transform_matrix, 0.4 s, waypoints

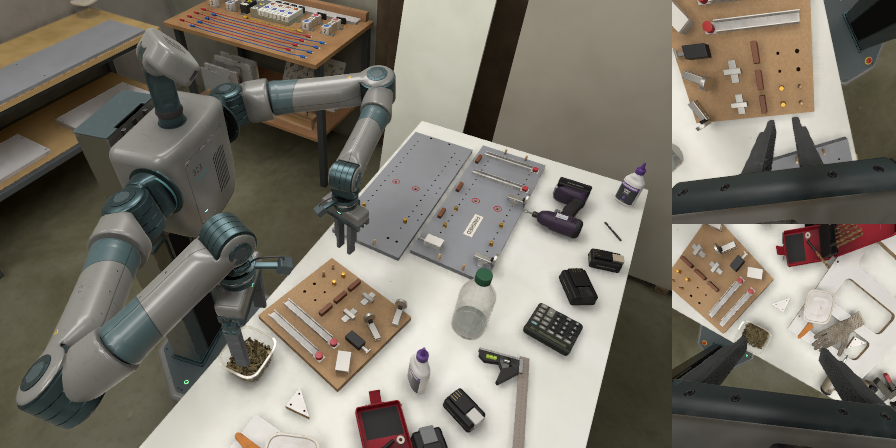R 425 -399 1165, 0 0 -100, 18 -98 0, 122. L 480 50 950, 0 1 -100, -91 42 0, 28. Base. Camera 750 -828 1971, -23 67 -71, 95 30 -2
right matrix: 0.984 0.177 0.000 0.425 0.177 -0.984 -0.005 -0.399 -0.001 0.004 -1.000 1.165; gripper: 0.122
left matrix: -0.415 -0.910 0.003 0.480 -0.910 0.415 0.006 0.050 -0.007 0.000 -1.000 0.950; gripper: 0.028
base: 0.000 0.000 0.000

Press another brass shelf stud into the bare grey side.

right matrix: 0.984 0.177 0.000 0.425 0.177 -0.984 -0.004 -0.399 -0.001 0.004 -1.000 1.164
left matrix: -0.452 -0.892 0.000 0.458 -0.892 0.452 0.004 0.003 -0.004 0.002 -1.000 0.866
